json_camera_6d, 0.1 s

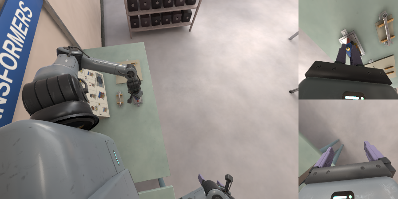R 341 462 658, 9 16 98, 94 30 -13, 94. L -96 -17 892, 0 36 93, -86 -48 19, 18. Base. Head 62 69. Camera 923, 0 -36 -93
{"right": {"position": [0.341, 0.462, 0.658], "rotation": [0.315, -0.941, 0.122, 0.945, 0.299, -0.132], "gripper": 0.094}, "left": {"position": [-0.096, -0.017, 0.892], "rotation": [-0.511, 0.801, -0.312, -0.859, -0.476, 0.187], "gripper": 0.018}, "base": [0.000, 0.000, 0.000], "head": [1.084, 1.199]}

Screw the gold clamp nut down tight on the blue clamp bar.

{"right": {"position": [0.341, 0.462, 0.658], "rotation": [0.315, -0.941, 0.122, 0.945, 0.299, -0.132], "gripper": 0.094}, "left": {"position": [-0.096, -0.017, 0.892], "rotation": [-0.513, 0.800, -0.311, -0.858, -0.478, 0.188], "gripper": 0.010}, "base": [0.000, 0.000, 0.000], "head": [1.082, 1.199]}
